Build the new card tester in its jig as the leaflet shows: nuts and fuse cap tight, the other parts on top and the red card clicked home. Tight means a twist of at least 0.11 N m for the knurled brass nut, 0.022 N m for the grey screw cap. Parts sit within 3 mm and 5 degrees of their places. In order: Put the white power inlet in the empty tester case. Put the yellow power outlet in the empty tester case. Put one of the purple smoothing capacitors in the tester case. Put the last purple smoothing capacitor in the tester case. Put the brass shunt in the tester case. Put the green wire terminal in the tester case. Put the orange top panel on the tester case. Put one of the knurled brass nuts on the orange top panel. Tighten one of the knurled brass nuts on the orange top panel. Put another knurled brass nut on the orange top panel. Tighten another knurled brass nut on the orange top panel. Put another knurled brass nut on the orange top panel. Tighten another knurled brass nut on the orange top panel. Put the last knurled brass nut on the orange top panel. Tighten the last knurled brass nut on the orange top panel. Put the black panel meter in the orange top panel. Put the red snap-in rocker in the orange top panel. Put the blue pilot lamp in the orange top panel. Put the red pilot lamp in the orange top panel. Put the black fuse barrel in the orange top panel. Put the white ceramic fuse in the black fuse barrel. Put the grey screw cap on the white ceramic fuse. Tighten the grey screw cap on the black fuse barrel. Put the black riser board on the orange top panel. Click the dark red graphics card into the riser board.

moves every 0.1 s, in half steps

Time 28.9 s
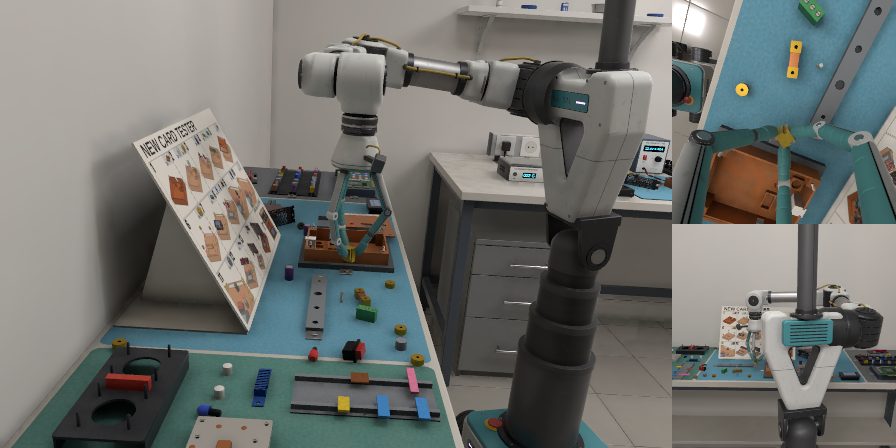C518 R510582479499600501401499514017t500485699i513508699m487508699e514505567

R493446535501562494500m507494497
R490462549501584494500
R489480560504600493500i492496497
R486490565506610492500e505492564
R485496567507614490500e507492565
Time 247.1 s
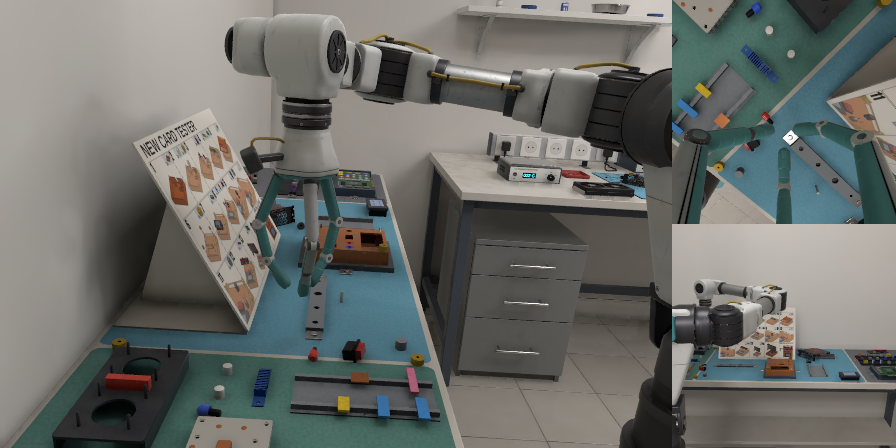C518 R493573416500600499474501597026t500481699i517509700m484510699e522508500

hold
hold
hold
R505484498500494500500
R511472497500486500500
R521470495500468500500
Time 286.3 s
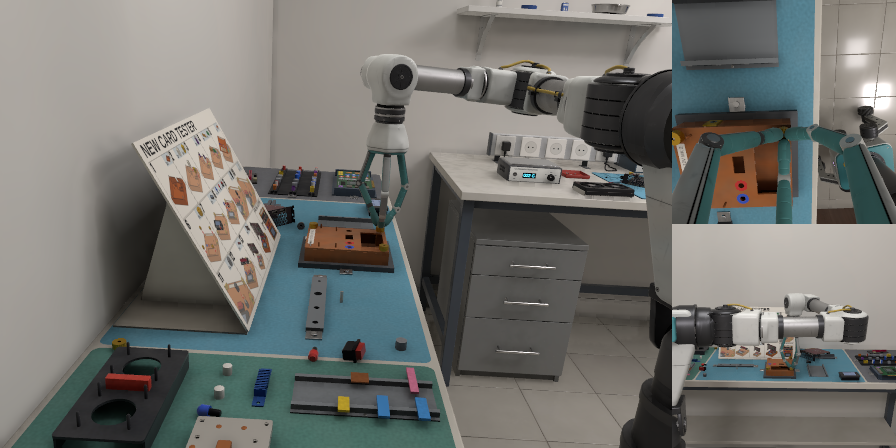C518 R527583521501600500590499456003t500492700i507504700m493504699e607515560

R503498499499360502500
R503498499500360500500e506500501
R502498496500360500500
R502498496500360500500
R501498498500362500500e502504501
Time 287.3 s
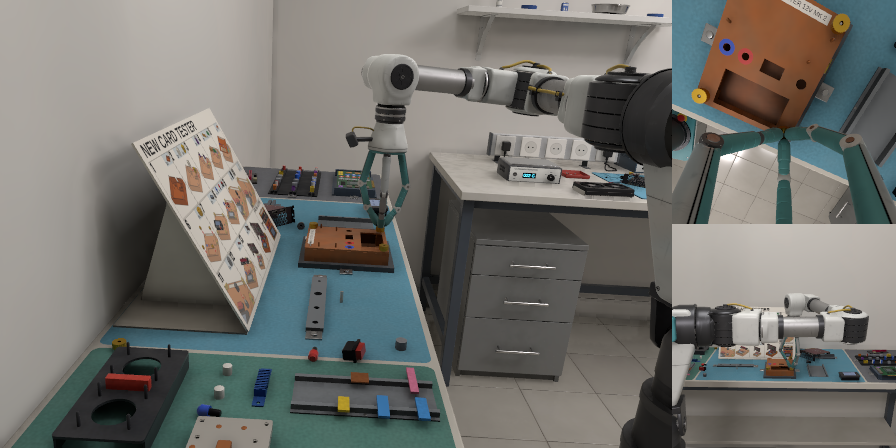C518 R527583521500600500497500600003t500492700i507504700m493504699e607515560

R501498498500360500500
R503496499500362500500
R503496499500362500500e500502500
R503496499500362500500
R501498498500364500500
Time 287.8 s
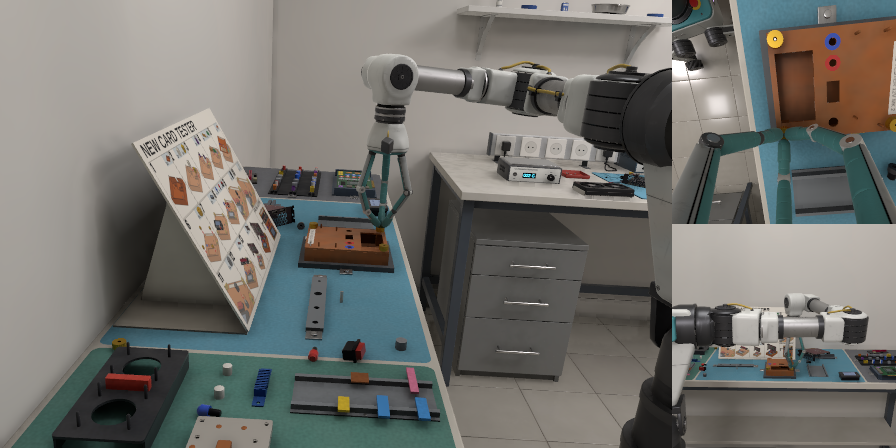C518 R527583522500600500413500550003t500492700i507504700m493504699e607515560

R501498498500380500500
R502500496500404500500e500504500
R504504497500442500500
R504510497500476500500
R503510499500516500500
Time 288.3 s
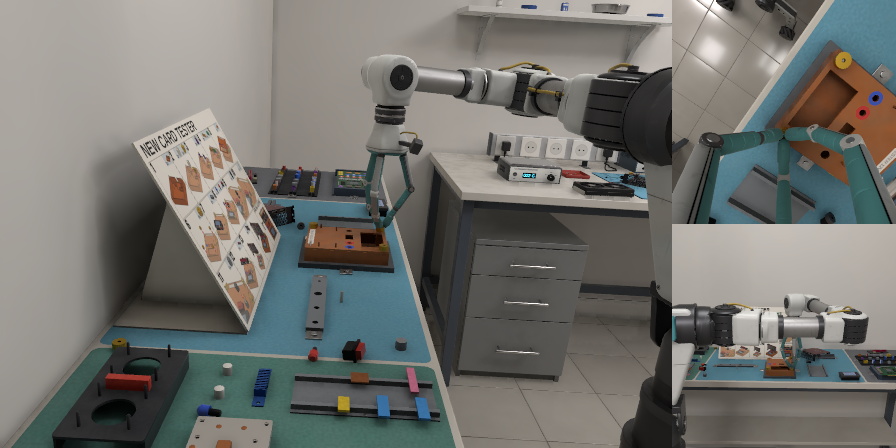C518 R527583521500600500401500489003t500492700i507504699m493504699e607516560

R503508499500552500500
R503508499500590500500i501501501
R504508500500616500500m500501501
R504508500500632500500e503506499
R504508500500640500500i502502501
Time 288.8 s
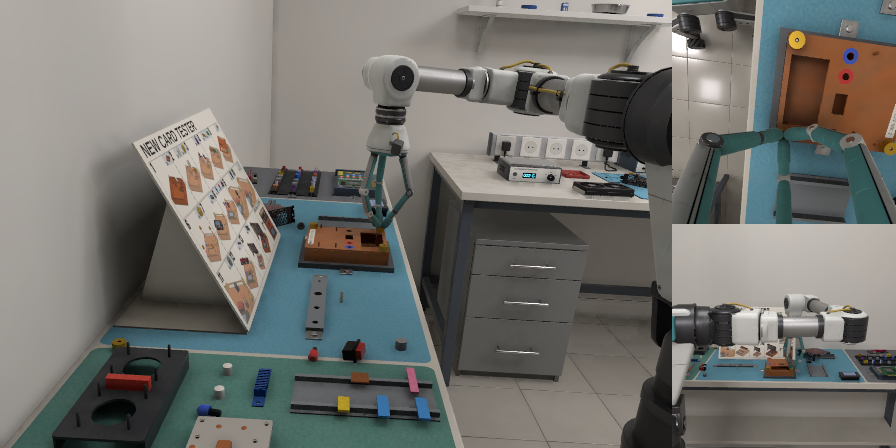C518 R527584521499600500408499539003t500492700i507503699m493504699e607515560

R503508499498642499500
R503508499498642499500i502502502m499501502
R503508499499642497500
R503508499501642498500e504502502
R503508499501642498500i501502502e500504500
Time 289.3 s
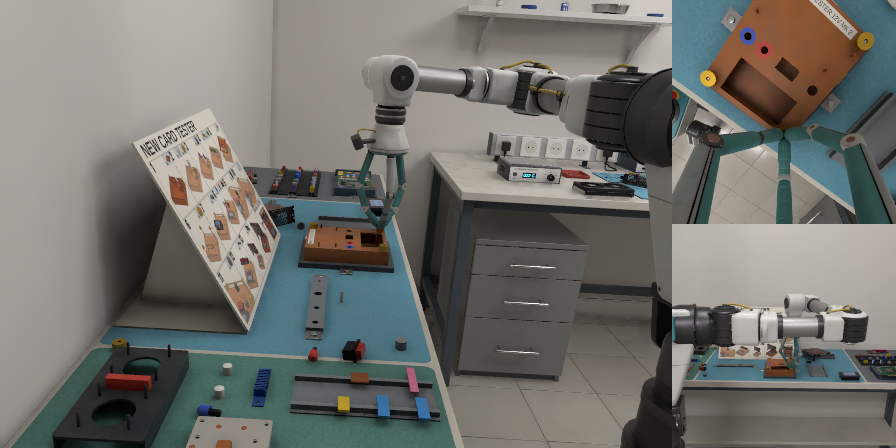C518 R527583521500600500495500600003t500492700i507504699m494504699e607515560

R503508499500642500500e504506500
R503508499500642500500i502503502m498501502e506502501
R503508499500642500500e504500500
R503508499500642500500e504498500
R503508499500642500500m497501502e504498500
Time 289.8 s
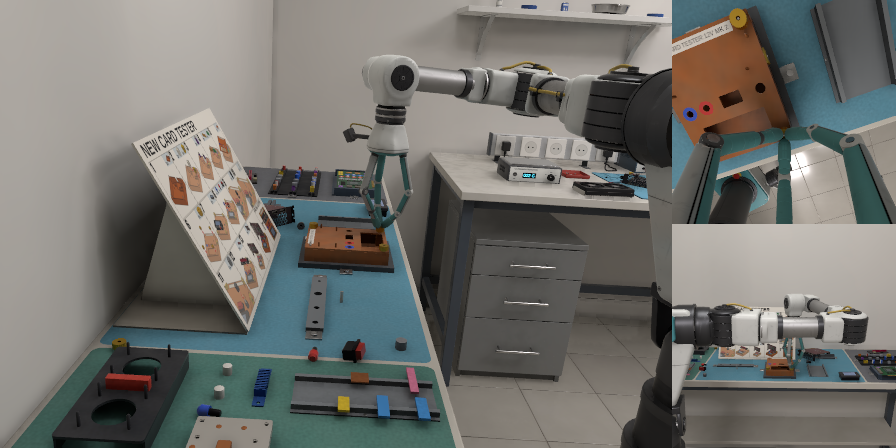C518 R527583521500600500583500556003t500492700i507504699m494504699e607516560

R503508499500642500500e504498500
R503508499500642500500e500504500
R503508499500642500500
R503508499500642500500i502504502m496500502
R503508499500642500500
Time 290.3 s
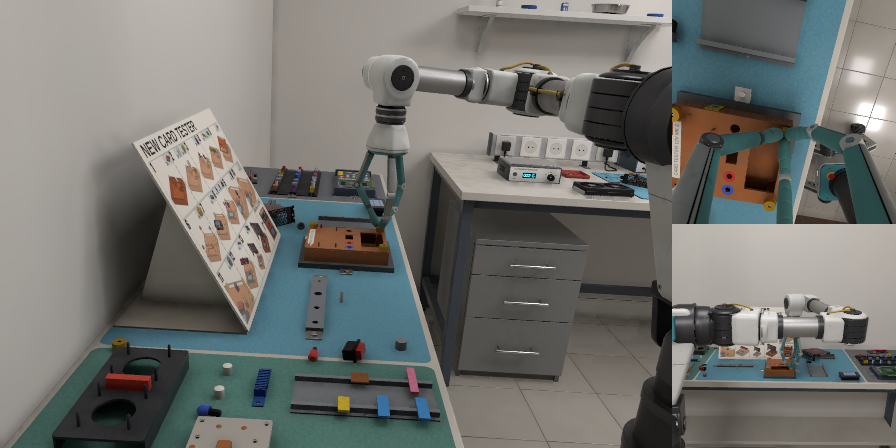C518 R527583521499600500591501458003t500492700i507504700m494504700e607516560

R503508499499642497500i502504501m496500501
R503508499498642499500e503502499
R503508499500642500500m495500501e504502500
R503508499500642500500e503506499
R501508498501642498500i501506502m494498502e502502501
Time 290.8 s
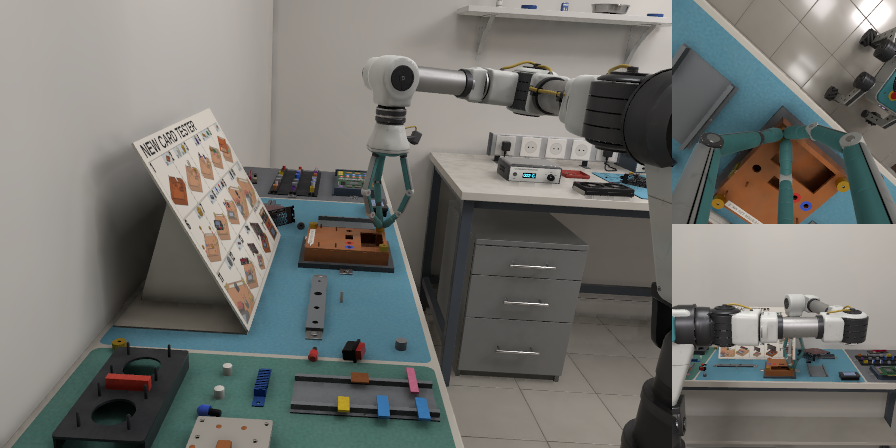C518 R527584521500600500511500401004t500492700i508501699m494506699e607515560

R501508498500642500500i501508502
R501508498501638498500i501508502
R502506501501622498500i500501500m492497503
R504506500500598500500i499496499m491496503
R504506500500562500500m491496503
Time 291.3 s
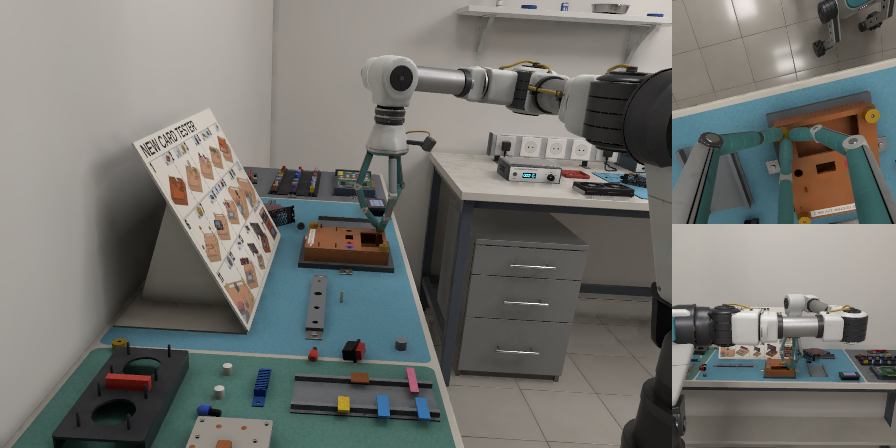C518 R527584521500600500427500432005t500491700i508507700m495505699e607515560

Rt500501500m491497503
Rm491497503
hold
Rm490496503
R504506502t500498499i502501499m487498503
R504502502t500492499i507504500m481501503
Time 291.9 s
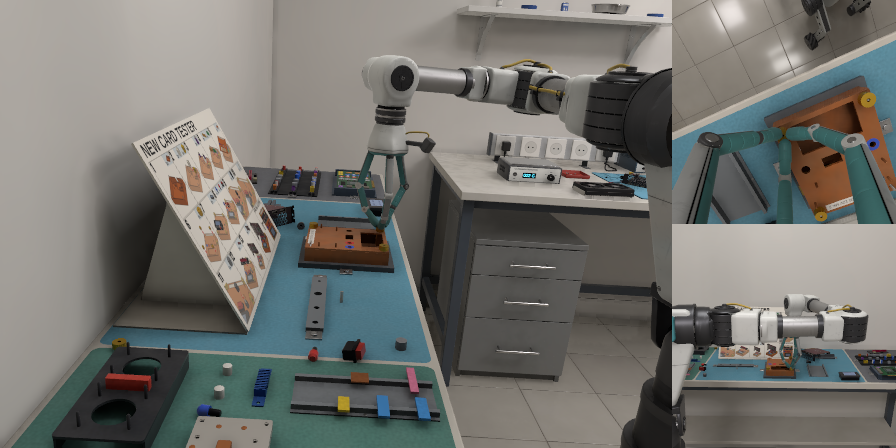C518 R527584521500600500419499441006t500490699i509505699m494505699e607515560

R504496502501498498500t500489499i508504500m478503503e502506501
R504494502501478498500t500492500m477504503e502506501
R501494498500452500500t500498501m494504500
R502494496500418500500m508502498
R502496496500392500500m511501498
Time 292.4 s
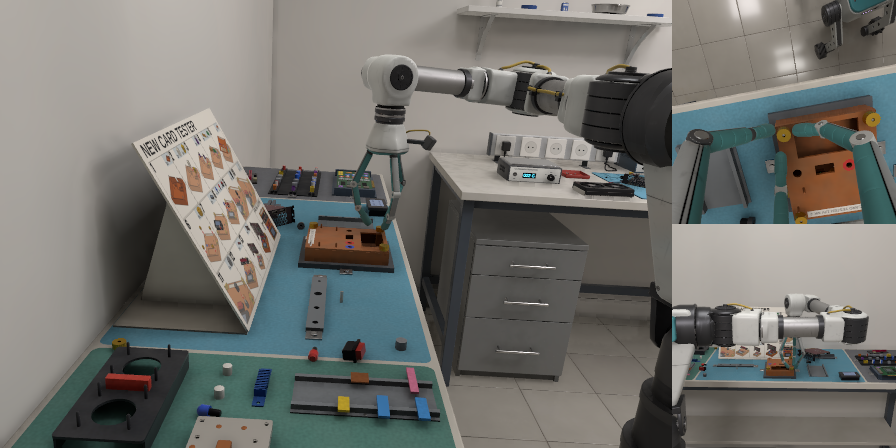C518 R527583522500600500441500419027t500481700i516509700m478509700e607515560

R504496497500376500500m508500499e500506500
R504498497500370500500
R504498497500370500500
R503498499500368500500
R501498498500368500500
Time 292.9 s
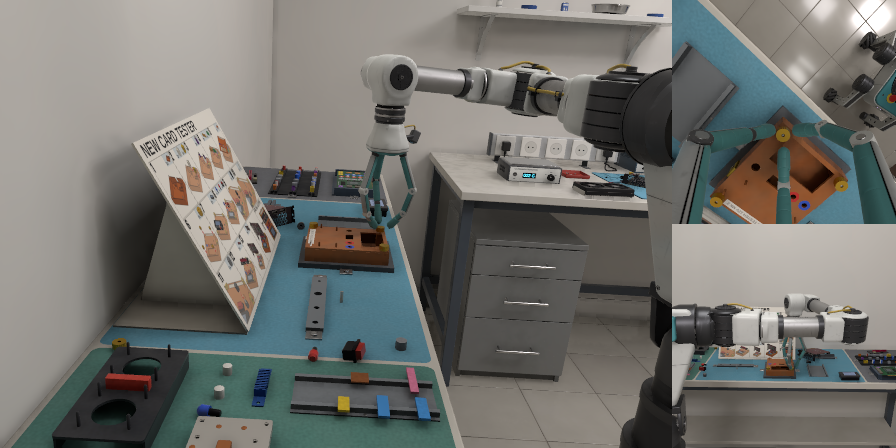C518 R527583521501600500532500405024t500482700i516509700m484509700e607515560

R501498498500368500500e502502501
R501498498499368502500
R501496498499368502500
R504498497499368502500
R504498497502368501500e506502501
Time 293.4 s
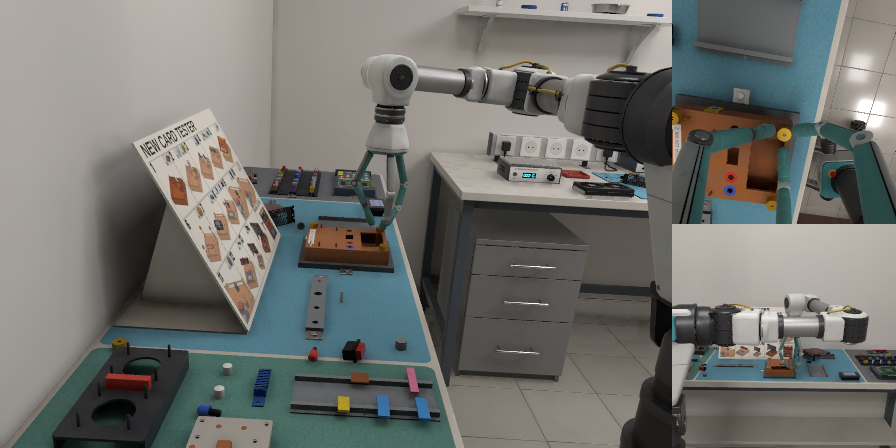C518 R527583521500600500596500473024t500482700i516509700m484509700e607515560

R504498497502368501500
R503496499500368500500
R503496499500368500500e504502500
R503496499500368500500
R504498497500368500500
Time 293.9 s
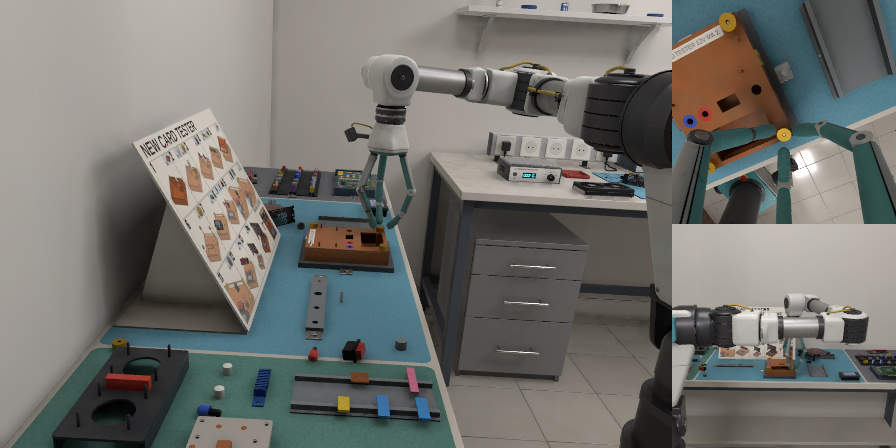C518 R527583522500600500576500565024t500482700i516509700m484509700e607515560

R501498498500368500500e502504501
R501498498500368500500
R501496498500368500500
R503498499500368500500
R502498496500368500500e502504501
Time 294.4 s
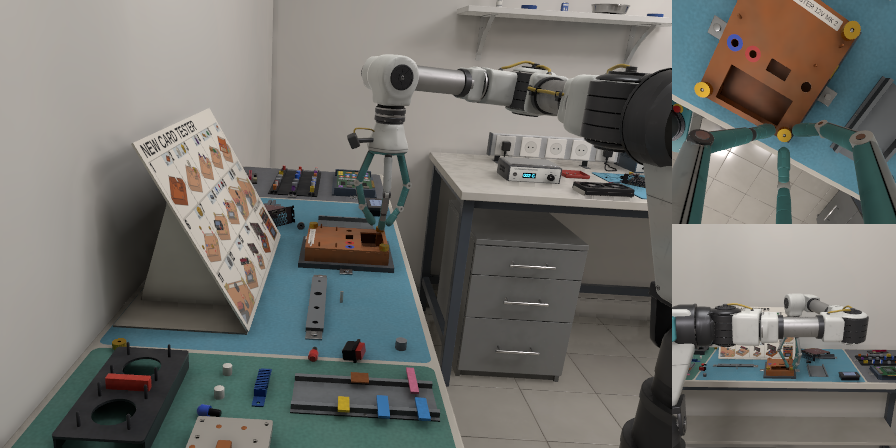C518 R527583522500600500489500599024t500482700i516509700m484509700e607515560

R504498497500368500500
R501496498500368500500
R503498499500368500500
R501498498500372500500e504500500
R503498499500388500500
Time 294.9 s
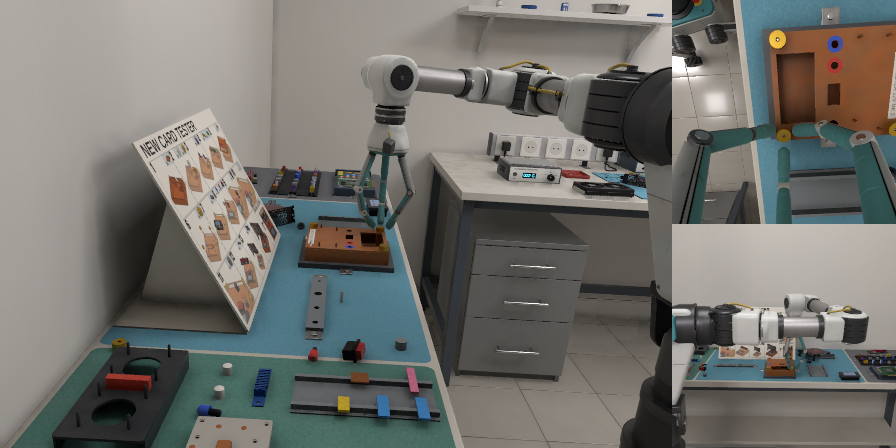C518 R527583522500600500412500548024t500482700i516509700m484509700e607515560

R504498497500410500500
R502504496500444500500
R504512497
R503516499
R501514498
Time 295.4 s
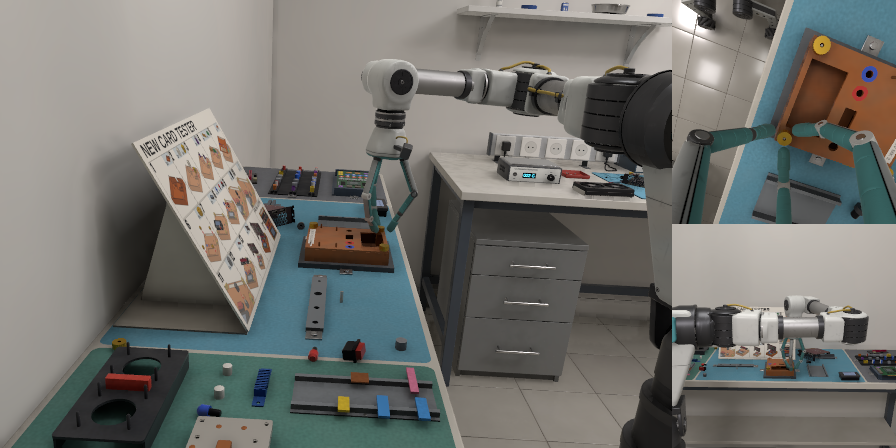C518 R527586522500600500401500517024t500482700i516509700m484509700e607515560

R501506498
hold
hold
Rt500504500i498499500m503498500
R503496499t500506500i496498500m505497500
Rt500506500
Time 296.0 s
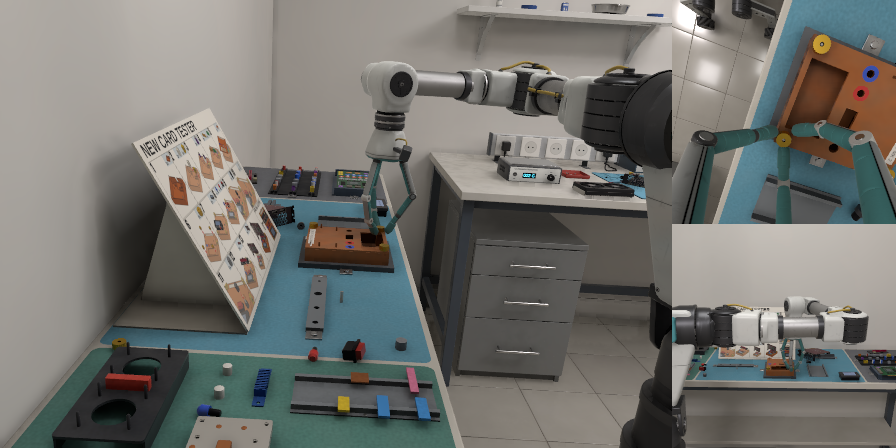C518 R527586521500600500401500517018t500486700i515508700m486507700e607515560

Rt500506500i499500500m505497500
Rt500506498i491495497m508495497
R501498498500502500500t500517493i477487490m522487490
R501498498500510500500t500521490i470484486m527484486
R501496498500520500500i471488487
R501496498500526500500t500521490i467492486m530482484
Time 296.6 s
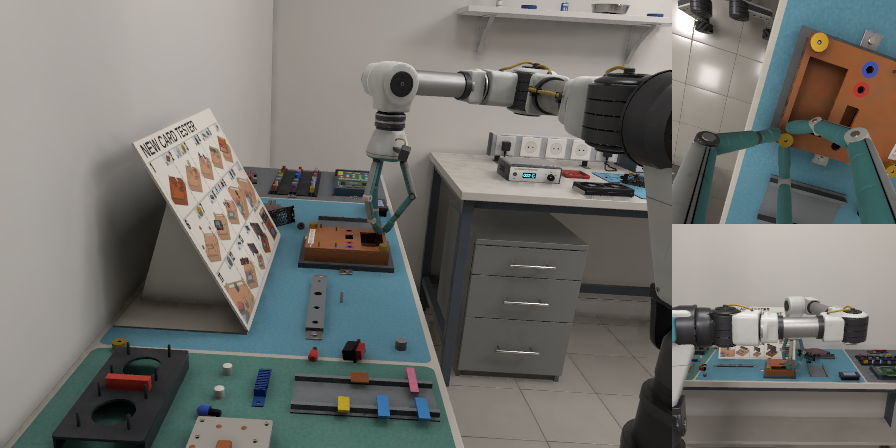C518 R527586522500600500403500524012t500491698i515500698m489507699e607515560

R499496497500528500500t500523490i463493484m533480482e502504501
R499498497500528500500t500526489i459493482m536477479
R499498497500526500500t500525489i458495482m535475479
R499498497500522500500i457496481m533475480
R496498498500520500500i456498481m532474480
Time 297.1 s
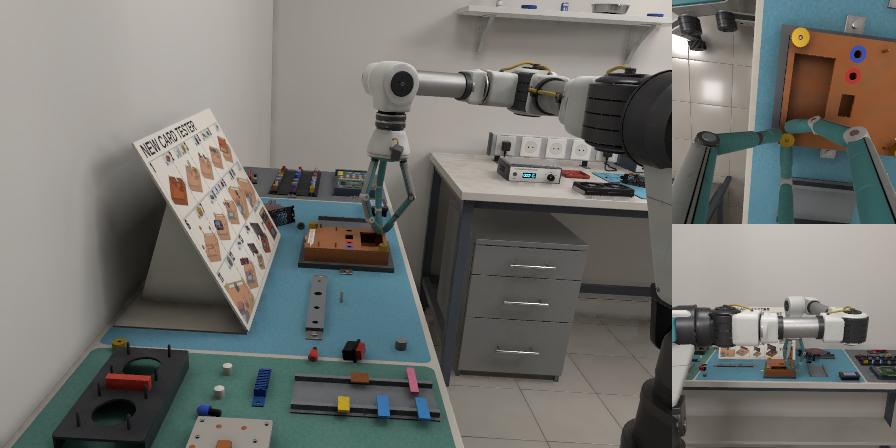C518 R528586521500600500409501541011t500492697i515499698m491509699e608515560

R496498498500520500500
R496498498502520501500t500524489i455501481m531472480
R496498498502518501500
R496498498502518501500t501523490i455504481m530470480
R498496499500516500500t501523490i455505481m530469480
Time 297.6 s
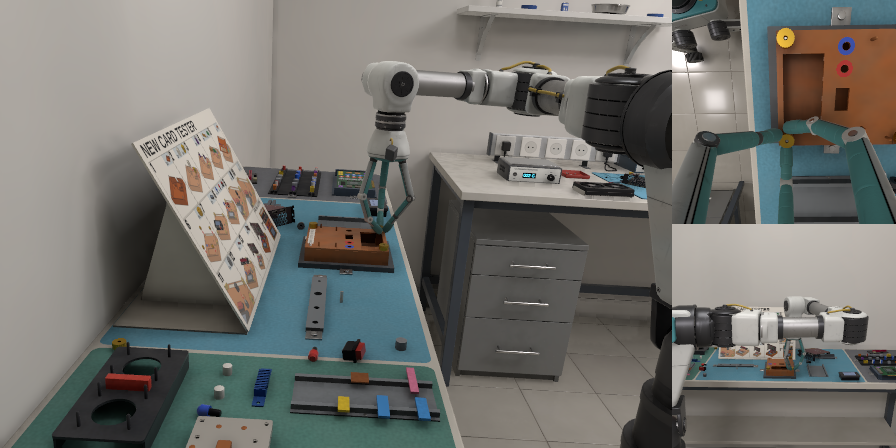C518 R528586521500600500415500552011t500492697i513497698m490509699e607515560

R497498501500516500500i455507482
R499498502500514500500i456508482m531467479
R499498502499512502500t501522491i463510486m531467479
hold
R499498502500506500500i464510486m531465478
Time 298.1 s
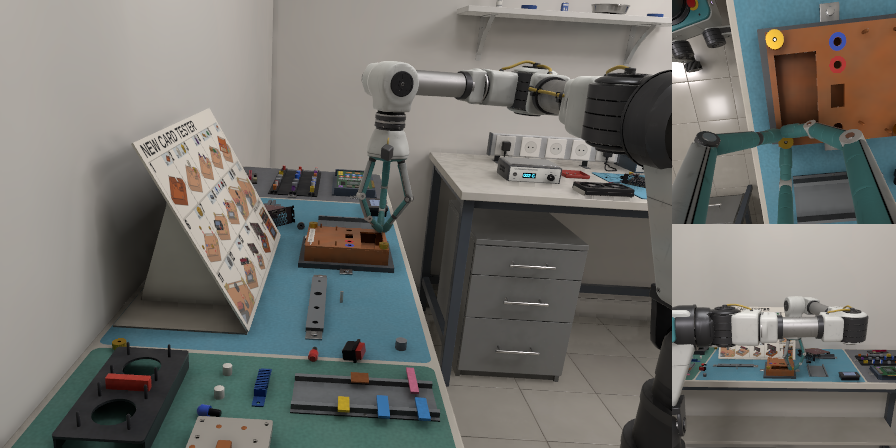C518 R527586521500600499419500559008t500492697i508497696m489509699e607515560

hold
Ri464511487m530464478
hold
Rt500517493i474504491m527476485
Rt500506498i492501498m508490496
Rt500499500i501500500m500501500
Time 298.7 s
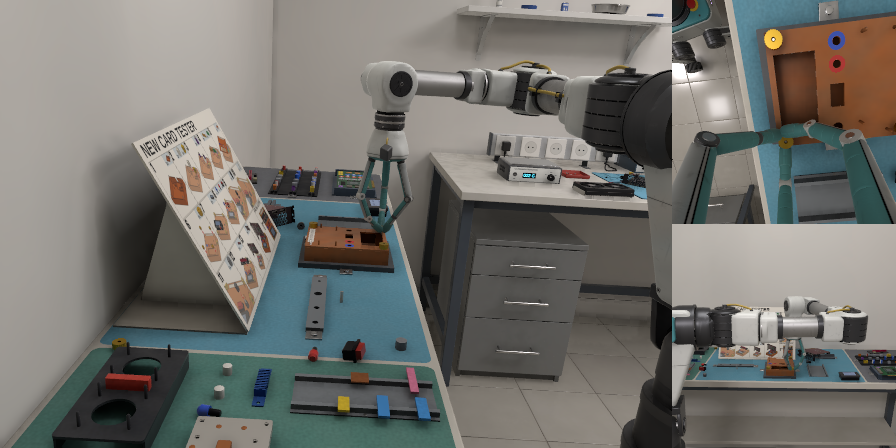C518 R527586521501600500420501560009t500491697i509496696m489509699e607515560

Rt500499500i501501500m499501500
Rt500499500i501503500m498502500
Rt500499500i501503500m498501500
Rt500499499i501504500m498501500
Rt500499499m499500500
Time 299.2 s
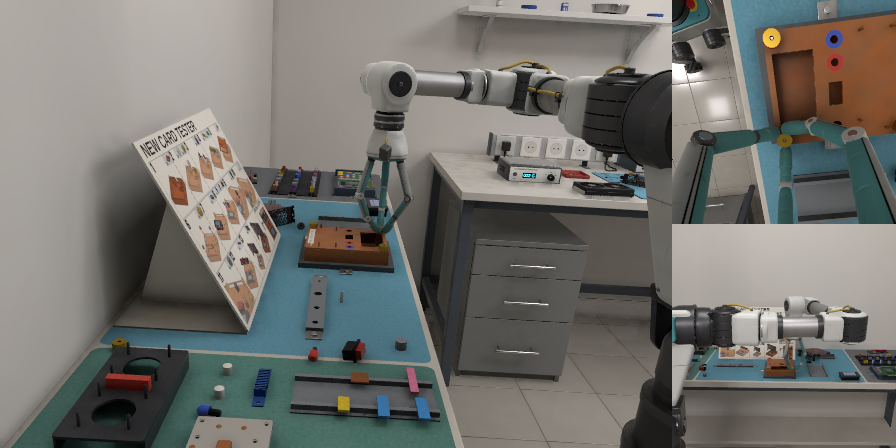C518 R527586521501600500420501560016t500487698i512496696m486511699e607515560

R503496499i500504500
Ri499504500
hold
Rt500501500
Ri497500499
R503494499
R503492499502496501500
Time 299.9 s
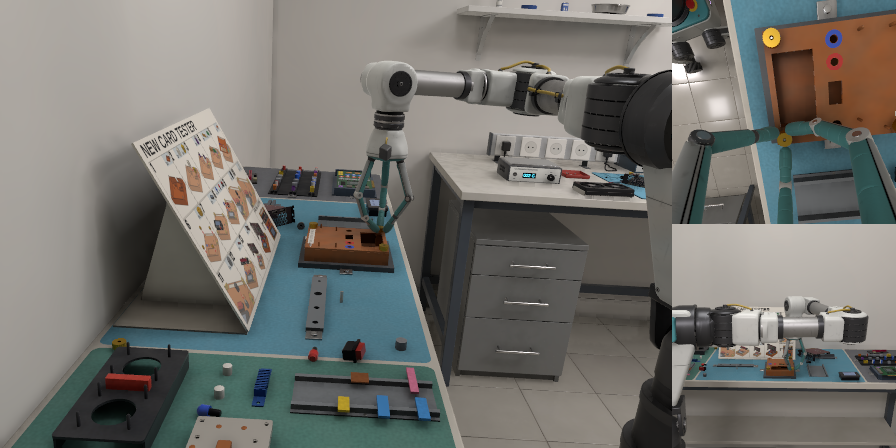C518 R527586521501600500420501560017t500487697i514501697m486511699e607515560

R503492499500474500500i497499499e502508501
R502492496499448502500t500501500i496499499
R501494498499430502500i496498499
R503498499500426500500
R503500499500446500500t500502500i497498499
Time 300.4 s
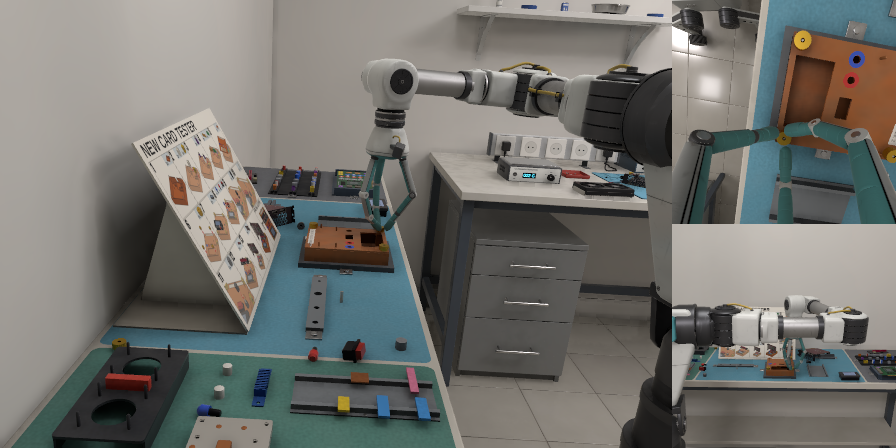C518 R527585521500600500404500529016t500487698i512500697m486511699e607516560

Ri497498499
R503502499
R503506499t500501499i498498499
Ri498498499
hold
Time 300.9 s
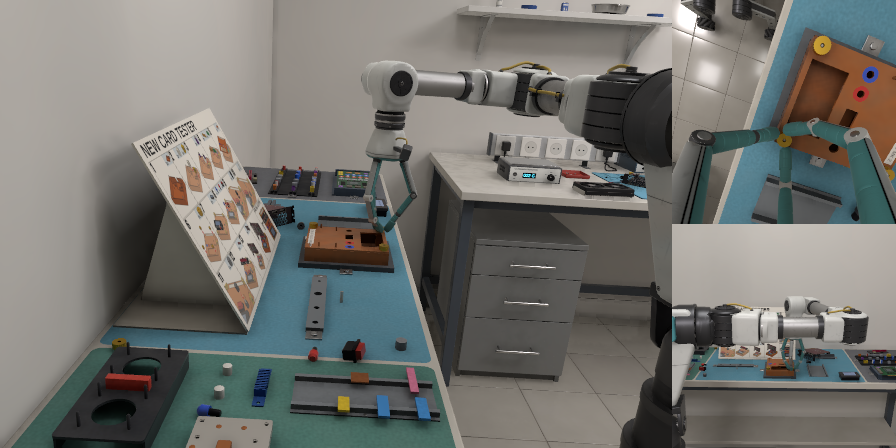C518 R527586521500600499401500517015t500487697i512498696m486511699e607516560

hold
hold
Rt500495502i502510503m503496500
R501496498t500494502
Ri502509503
Rt500503499i496502500m505496498
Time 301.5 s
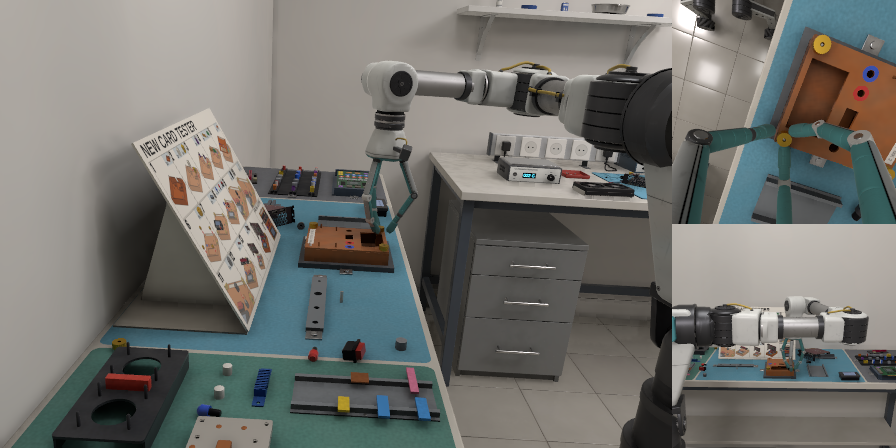C518 R527586521500600499401500517019t500482699i513506698m487508700e607516560

Rt500516495i482492493m519489492
R504498497502502501500t500526490i469484485m531482484
R504498497502510501500t500526489i466482482m535480481
R504496497500518500500t500524490
R501496498500526500500
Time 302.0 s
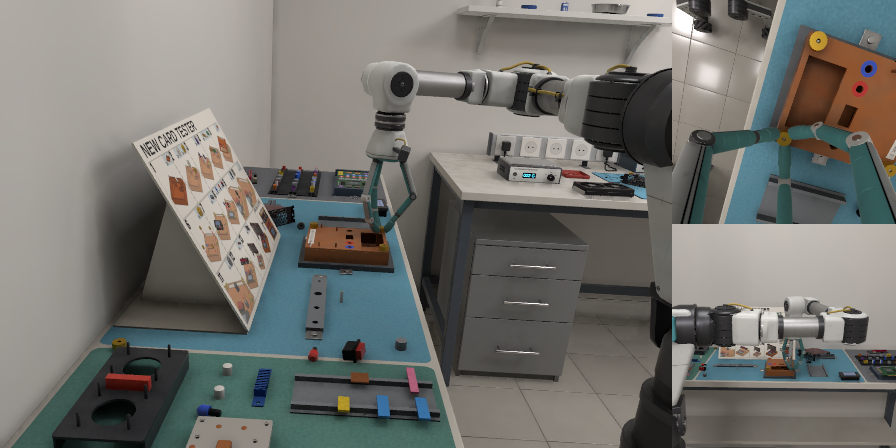C518 R527586522500600500403500524011t500488697i511505698m490507699e607515560

R501496498500528500500
R502496496500528500500m533479481
R502496496500524500500
R502496496498522499500
R502496496500520500500i465485482m530477481
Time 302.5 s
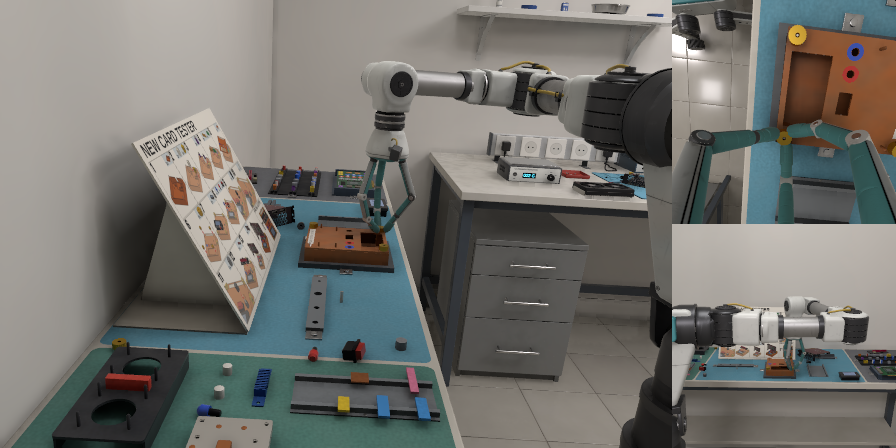C518 R527586522500600500409500541011t500488697i512503698m492508698e607515560

R502496496500518500500
R502496496500518500500e500508500
R502496496500518500500i463487483m529478483
R502498496500518500500
R502498496500516500500
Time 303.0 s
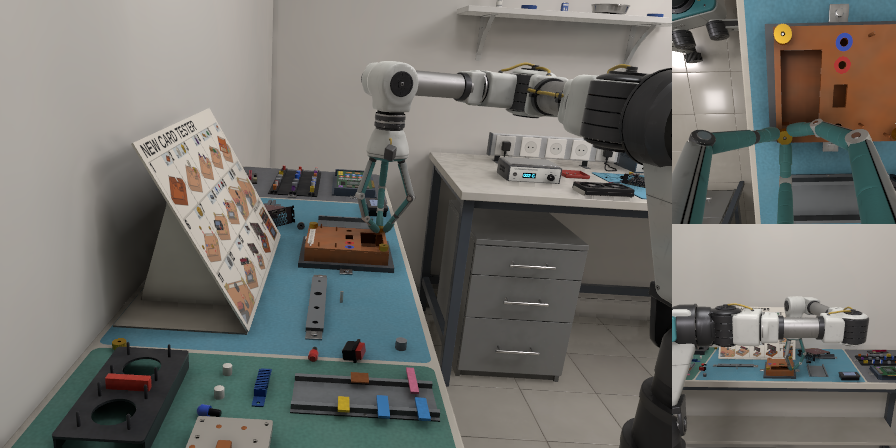C518 R527586522500600500415500552010t500488697i513503698m493507698e607516560

R500496496500514500500i462489482m528477483
R500496496500512500500
R502496496500512500500
Ri461490482m528476483
hold
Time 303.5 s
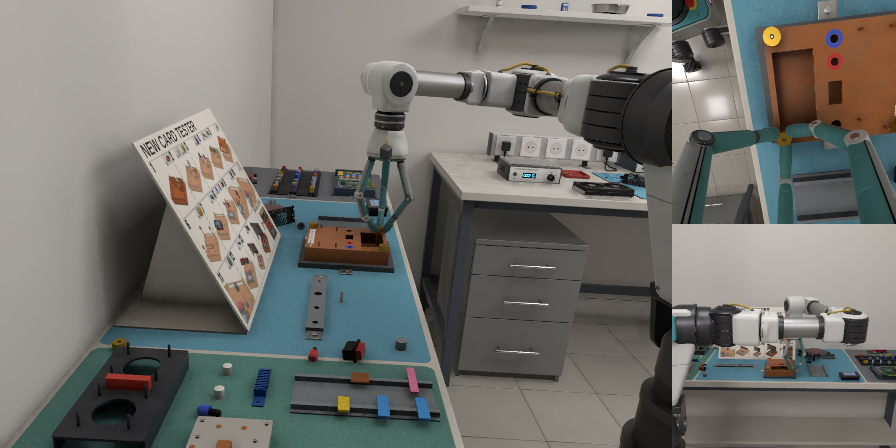C518 R527586521500600500420500560010t500488697i511502697m491507698e607516560

Rt501520492i466493485m525477485
Rt501514495i473498490m519480489
Rm520479488
Rt501519493i468495486m525476485
R503498499500506500500t501522492i465493484m529474482
R503498499500512500500t501523491i463492483m531473481
R503496499500516500500
